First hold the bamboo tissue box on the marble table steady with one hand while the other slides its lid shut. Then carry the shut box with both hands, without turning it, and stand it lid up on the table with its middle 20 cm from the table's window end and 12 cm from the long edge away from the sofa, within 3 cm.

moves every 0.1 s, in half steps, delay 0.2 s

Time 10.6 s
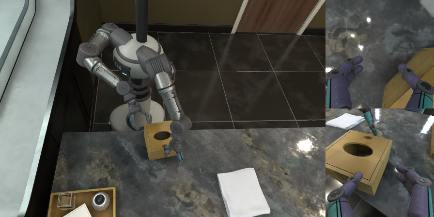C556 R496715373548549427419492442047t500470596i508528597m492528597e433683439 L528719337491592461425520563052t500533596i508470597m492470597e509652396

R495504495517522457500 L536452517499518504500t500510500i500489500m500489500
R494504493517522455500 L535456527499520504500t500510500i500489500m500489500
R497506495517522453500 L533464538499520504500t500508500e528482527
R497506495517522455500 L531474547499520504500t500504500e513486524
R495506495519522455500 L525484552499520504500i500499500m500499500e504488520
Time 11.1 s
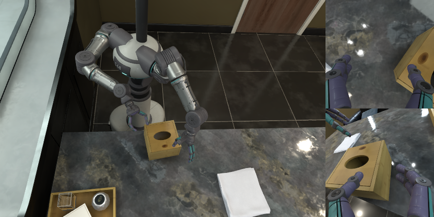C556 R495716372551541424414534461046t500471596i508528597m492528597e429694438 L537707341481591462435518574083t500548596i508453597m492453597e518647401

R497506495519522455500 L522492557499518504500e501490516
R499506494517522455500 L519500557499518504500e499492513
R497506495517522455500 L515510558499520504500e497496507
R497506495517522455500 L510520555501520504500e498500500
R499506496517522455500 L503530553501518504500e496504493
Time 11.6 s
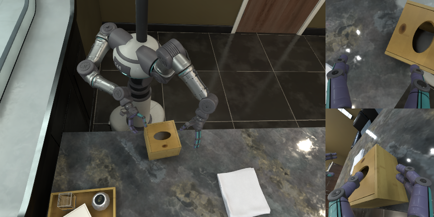C556 R494717370550532420432572487046t500471596i508528597m492528597e429709439 L543705356471589465449517585083t500550596i508451597m492451597e519644406

R499506496517522455500 L498540547499518504500e496510482
R499504494517522457500 L494546538499520504500e498516474
R498504492519522457500 L489552527499520504500e501522465
R498504492517520455500 L488554519501518504500e507522466
R499504494514518462500 L486546511501514504500e513516477
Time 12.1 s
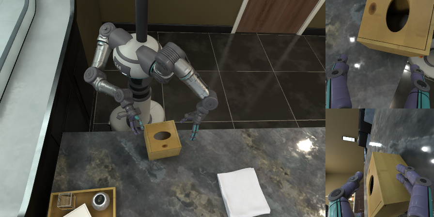C556 R493719368545527415468594512046t500471596i508528597m492528597e434722442 L543715369461588471465515592083t500550596i508451597m492451597e518646404

R501504494511514473500e515510503 L489536504
R501502496505508487500 L492520502500502500500
R500500498501502496500
L500500500
hold
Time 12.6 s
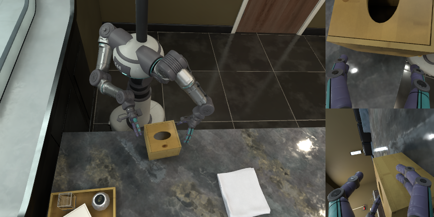C556 R493720367541524412495597524046t500471596i508528597m492528597e440727443 L540724371457587474472514595083t500550596i508451597m492451597e521650398

hold
R500498502e484480491
Re470462486
Re470452484
Re474450485
R500500500e479448486
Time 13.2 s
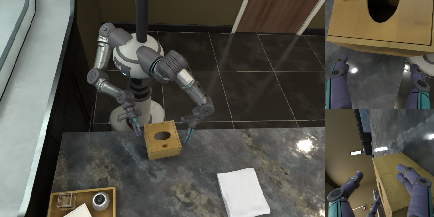C556 R493720367541524412494597524046t500471596i508528597m492528597e437723442 L540724371457587474472514595083t500550596i508451597m492451597e521650398

R504500501e489454488 L496500499
R513500501e504474491 L487502499
R520500500e517490492 L479504498
R523500501 L477504497500502500500
R521500502 L481504498
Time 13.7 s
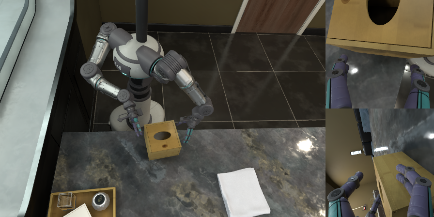C556 R494720367541524412495597524046t500471596i508528597m492528597e433712439 L539725371457587474472514595083t500550596i508451597m492451597e520650398

R515500501 L487502499
R515496503 L487500499
R515490503497498497500 L487494499496500501500i500502501
R515484505495498495500 L487488499494500501500i500503501
R515476505494498493500 L487480499492500502500
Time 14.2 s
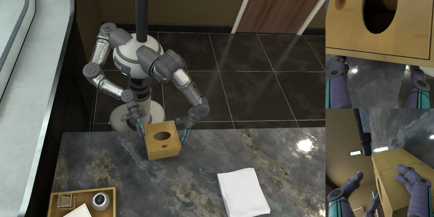C556 R497720366539525411493597524046t500471596i508528597m492528596e435711438 L536725370458587475473514595083t500550596i508449596m492451597e518649398

R516472507494498493500 L489478498492500502500i500503501
R516474507494496493500m500491501 L489480498494500501500
R513482505m500488501 L489486498496500501500
R513490505m500485501 Lt500498501
Rm500483500 L492500500498498502500
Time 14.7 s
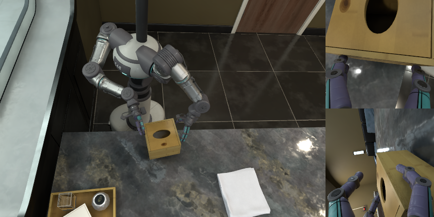C556 R497715366539520410493598519051t500471596i508528597m492538596e435710438 L536720370459586471474520595083t500552595i508451597m492451597e516647402

R515494505m500481500 Lt500497501
Rm500481499
Rm500482499 Li500503501
Rm500484499 Lt500498501
Rm500486499 Li500505502
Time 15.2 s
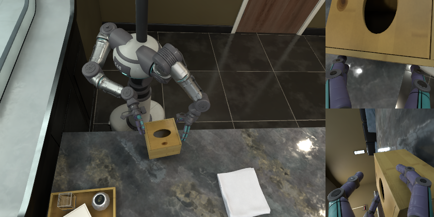C556 R497714366539520410493598518048t500471596i508528597m492532596e435710438 L536720370459586470474520594083t500550596i508449596m492451597e516646403

hold
Rm500493500 Li500507503
Rm500496501 Lt500501500i500508504
Rm500500502 Li500509504
R515498505499498496500m500503502 Lt500502499i500510504
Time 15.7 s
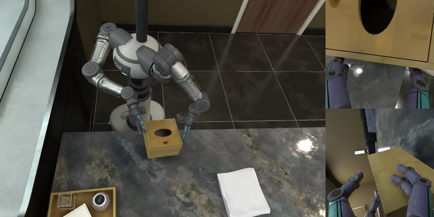C556 R497714367539519410494598519041t500471596i508528597m492519595e435710438 L536720370459586469473521594083t500548597i508447595m492451597e516646403

R507498503m500504502 L481498498i500511504
R493496497m500505502 L466496493t500503499i500511504
R470494492m500505501 L444494487t500502499i500511504
R444492486501496496500m500502501 L418492481500502502500t500502499i500511504e435502514
R426492481m500498500 L398492475i500510503e422506517
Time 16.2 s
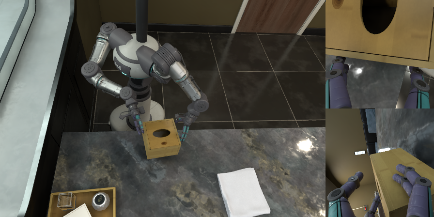C556 R494714366539519410494598518045t500471596i508528597m492525597e433710438 L534719369459586469473521594083t500549596i508449596m492451597e514646403

R420494478 L394496474e425510520
R419496476m500489500 L394498474501500504500t500497501e431514523
R417498477503498493500m500485501 L394500474t500496502e435518522
R417502477m500482500 L394502474500500502500t500494503i500506502e437522522
R419504476503498495500m500480500 L396506475502500502500t500493503i500505502e451518519
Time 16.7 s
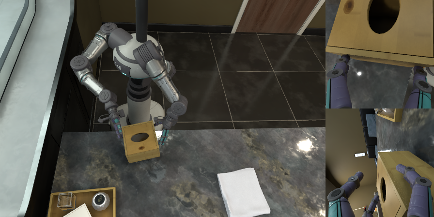C556 R472713360539520410493598519052t500471596i508528597m492540596e421704442 L511718363459586470473520594083t500554594i508453598m492451597e497648408

R419508476m500479500 L396512475t500493503i500504502e474510514
R419514476m500478499 L396516473500500502500t500493503i500505502e493504504
R432518480m500480499 L407518477t500493503i500505502e495506495
R454518485m500481498 L431520482t500493503e492510490
R479518490 L455520489e495510487
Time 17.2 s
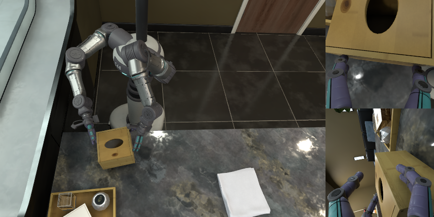C556 R446716353539522411493598521048t500471596i508528597m492532597e416695444 L485720356459587472474518595083t500552595i508451597m492451597e487651411

R501516496505498495500 L474516495503500503500t500494502i500507502e503506487
R512512499m500492499 L485510497505500503500e508502488
R516508501503496495500m500496500 L489508498i500509503
R516508501503496495500m500499501 Li500510503
Rm500502501 L490504500500498502500
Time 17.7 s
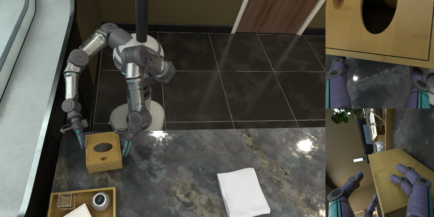C556 R437721350539523411493597523041t500471596i508528597m492518595e419696442 L476725354458587474474516595083t500549596i508448596m492451597e488653408

Rm500505502 Lt500496502i500511504
Rm500507502 L489502498500500502500i500511504
Rm500508502 Li500511504
Rm500509501 L492502500i500512504
Rm500510501 Lt500496501
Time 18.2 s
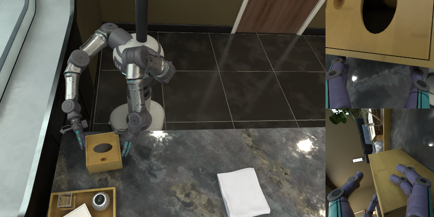C556 R436722350539524411494597524042t500471596i508528597m492519596e420696442 L476725354458587475474515595083t500549596i508449596m492451597e488653407

R513500501m500511501 L498500500i500512504
R496502501m500512501 L513498501
R483496508502498498500t500498500i500502500m500515501 L528490506t500497501i500511503
R478482523t500495500i500505500m500512500 L540478516t500501500i500501501
R482466539t500492500i500509500 L544466523t500503499i500493498
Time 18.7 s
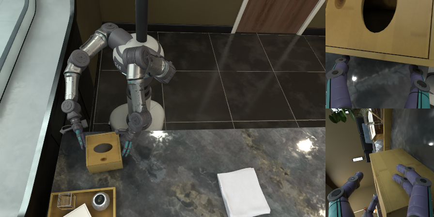C556 R436722351540524412494597524045t500471596i508528597m492526597e420696442 L477725354457587475474515595082t500547597i508456599m492451597e489652407

R487456546t500490500i500511500m500506500 L543456528t500503499i500491498
R492452547t500489500i500511500m500507500 L538448533i500494498e512474547
R494448546t500489500i500511500m500509500 L532442534e507478552
R496448540t500490499i500509499m500509499 L527444529i500499499e507482550
R500456529 L519452522
